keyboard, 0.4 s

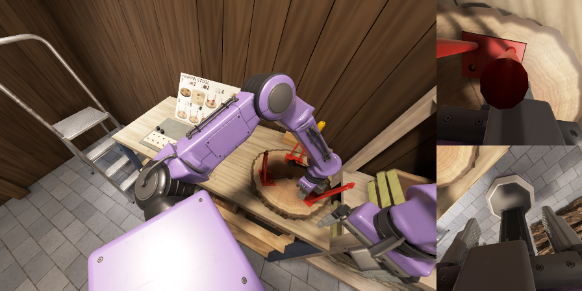R 283 388 47, 0 100 0, 53 0 -85, 94. L 363 605 251, 8 99 -12, -85 0 -52, 17. Base. Head 58 49. Camera 665, 0 75 66, 100 0 0

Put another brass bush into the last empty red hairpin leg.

L> f1 i3 j2 x16
